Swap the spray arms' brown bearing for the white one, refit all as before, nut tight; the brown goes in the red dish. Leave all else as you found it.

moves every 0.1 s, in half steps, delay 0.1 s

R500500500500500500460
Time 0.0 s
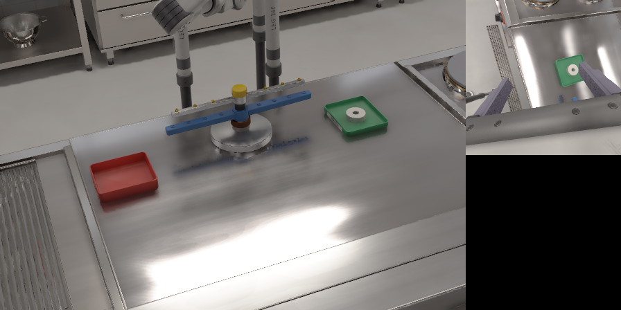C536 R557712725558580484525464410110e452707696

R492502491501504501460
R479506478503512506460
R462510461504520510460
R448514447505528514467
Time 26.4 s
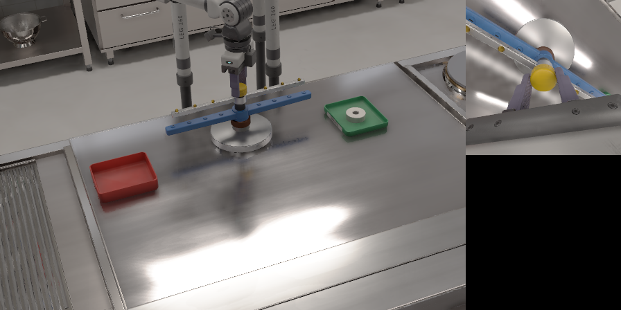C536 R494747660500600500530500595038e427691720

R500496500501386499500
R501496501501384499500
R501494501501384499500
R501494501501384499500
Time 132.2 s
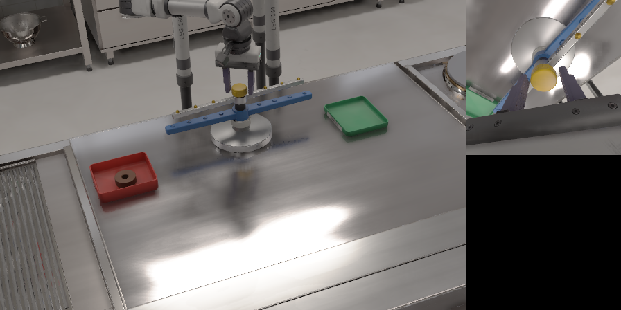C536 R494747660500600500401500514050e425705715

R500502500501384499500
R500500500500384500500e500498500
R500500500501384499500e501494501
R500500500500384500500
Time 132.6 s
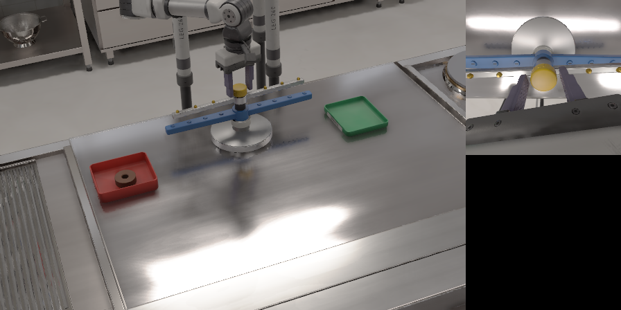C536 R494747660500600500423500436050e425705715

R500498500500384500500e500508497
R500498500501384499500e501492501
R500500500503384500500
R500500500500384500500e500498500
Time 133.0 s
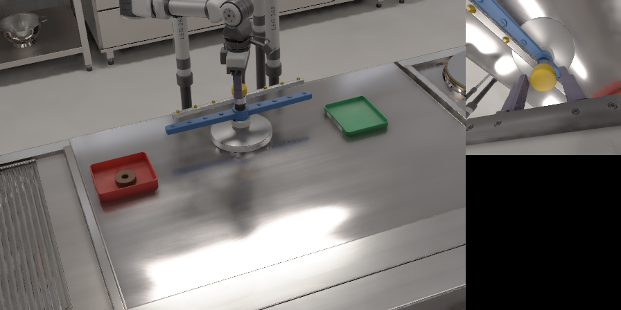C536 R495747660500600500496500400050e425705715

R500500500501384499500e500498500
R500500500501386499500
R500500500500384500500e500502500
R500500500500384500500e500494503
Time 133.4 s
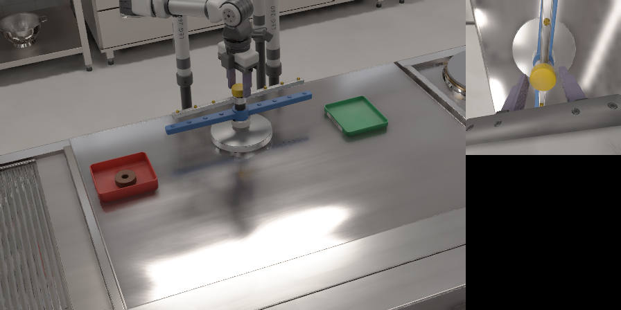C536 R494747660500600500571500430050e425705715

R500500500500384500500
R500500500501384499500e501494501
R500500500503384500500
R500498500501384501500e500506497
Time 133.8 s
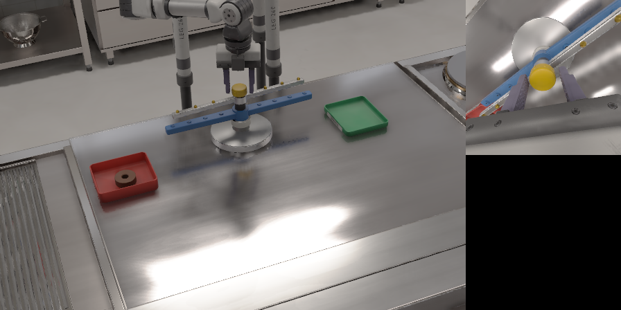C536 R495747660500600500600500506050e425705715

R500500500500392500500
R500500500500430500500
hold
R500500500500496500500
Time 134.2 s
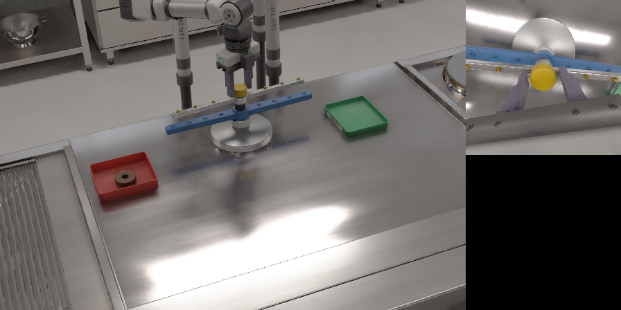C536 R494747660500600500572500569050e425707714

R500500500500500500475
hold
hold
hold
hold
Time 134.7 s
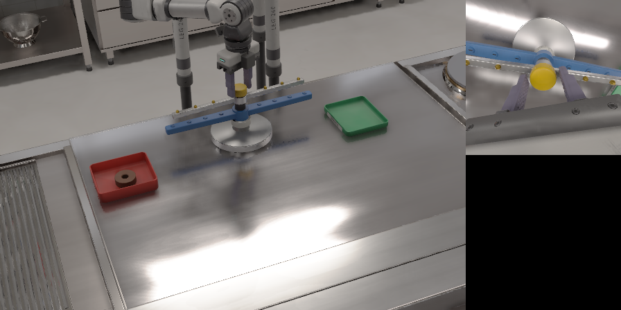C536 R494747660500600500571500571050e425707714

hold
R500500500500508500500
R500500500500546500500
R500502500500588500500
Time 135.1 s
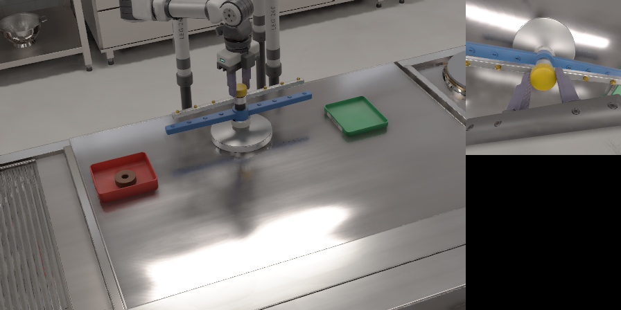C536 R494747660500600500572500569039e425707714

R500502500500612500500
R500502500500616500500
R500502500499616501500
R500502500499616501500
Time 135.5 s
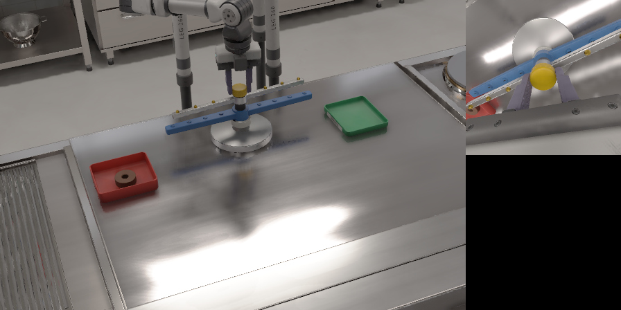C536 R494747660500600500600500505039e425703716

R500502500499616501500e505460514
R500502500499616501500e505466511
R501502501499616501500e503490503
R501502501499616501500
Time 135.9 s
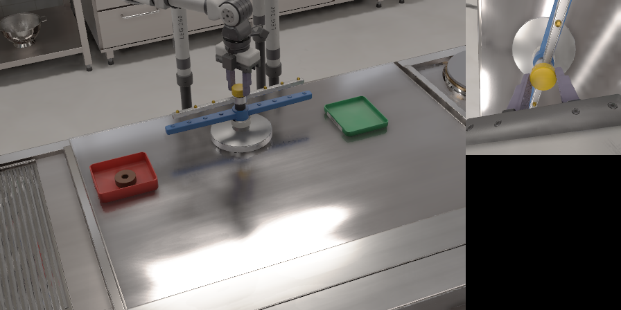C536 R494747660500600500571500430039e426696719

R503502500499616501500e500504497
R501502499499616501500
R501502499500616500500e500506497
R501502499499616501500e500506497
